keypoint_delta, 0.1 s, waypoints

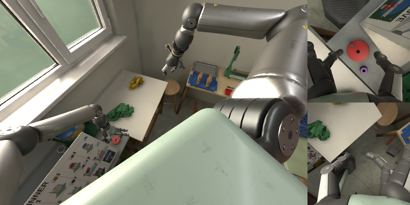R 98 440 521, -13 97 22, 85 0 53, 37, tips 0 -28 145, 23 102 129, 0 26 146, -23 102 129. L -293 793 192, 13 96 -26, -92 1 -40, 78, tips 0 49 145, 23 -102 129, 0 -47 147, -23 -100 131. Base. Camera 832, 0 84 55, 100 0 0

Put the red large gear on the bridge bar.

R499500500504500503497500497t500499500i500500500m500500500r500499500 L500508500496500499504500503t500501500i500501501m500500500r500497497 B500500500
